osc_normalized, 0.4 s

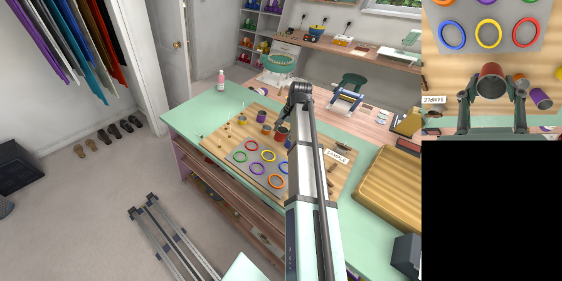R 692 374 142, 0 0 -100, 0 100 0, 55. Base. Camera 13 225 724, 49 47 -74, 69 -73 0

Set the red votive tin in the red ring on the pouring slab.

[-0.349, 0.396, -0.138, 0.000, 0.000, 0.000, -0.03, 0.000, 0.000, 0.000]
